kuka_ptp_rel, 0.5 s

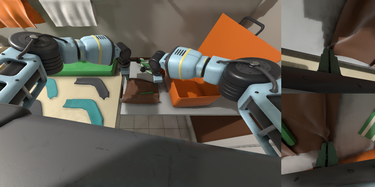R joints 111 3 -109 62 85 -72 -39, 600 -32 804, 14 -10 -98, 98 18 12, 2. L joints 115 22 -115 67 99 -66 -36, 612 176 807, 2 0 -100, -98 -18 -2, 2. Torso joints 414. Base. Head 9 57. Camera 179 11 1307, 53 9 -84, 16 -99 0

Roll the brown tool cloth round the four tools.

R: PTP_REL {A1 -1.17, A2 -2.35, A3 0.78, A4 -6.42, A5 0.55, A6 -0.09, A7 -4.04}
R: GRIP(0.1)
L: PTP_REL {A1 -1.64, A2 -2.25, A3 1.33, A4 -6.71, A5 1.43, A6 -1.50, A7 -4.48}
L: GRIP(0.0)
